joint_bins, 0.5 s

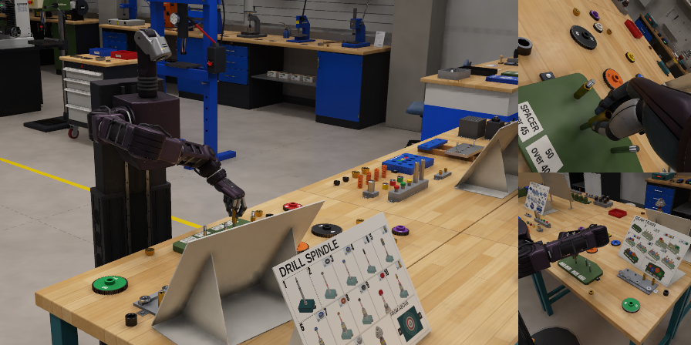R joints 94 6 -112 123 -138 68 -86, 360 132 943, 0 0 -100, 78 62 0, 9, tips 13 28 105, 20 49 105, 5 50 105, -9 36 47, -18 35 43. Torso joints 691. Base. Camera 2008 -935 1671, -78 55 -29, 57 82 2

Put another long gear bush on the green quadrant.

122 127 124 126 121 127 130 0 128 128 128 128 128 128 128 128 128 128 128 128 128 128 128 128 128 128 128
